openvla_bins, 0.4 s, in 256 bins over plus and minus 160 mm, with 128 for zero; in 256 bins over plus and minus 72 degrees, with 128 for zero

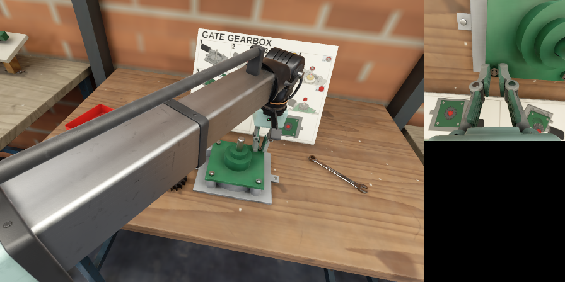R 134 12 660, -7 73 68, -100 -7 -2, 12. Base. Camera 512, 6 -73 -68

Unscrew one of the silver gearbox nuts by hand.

128 128 128 133 72 77 1 128 128 128
